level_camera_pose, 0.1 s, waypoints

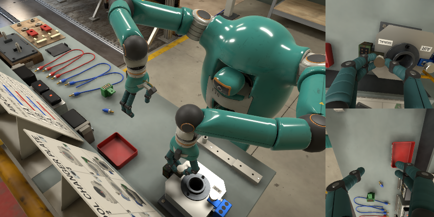R -63 616 612, 0 100 0, -67 0 -75, 69, tips 0 -44 146, 12 43 147, -12 43 147. L 84 686 405, 0 100 -1, 80 -1 -60, 16, tips 0 18 145, 12 -15 147, -12 -15 146. Base. Camera 803, 3 72 70, 100 -4 0
R484654403500600500433500425069t500500500i500500500m500500500 L521671351500600499580499440016t500500500i500500500m500500500 B500500500

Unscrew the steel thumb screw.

R484654403500600500434500425069 L521672352501600499590499457002t500476489i500519492m500516493 B499500500
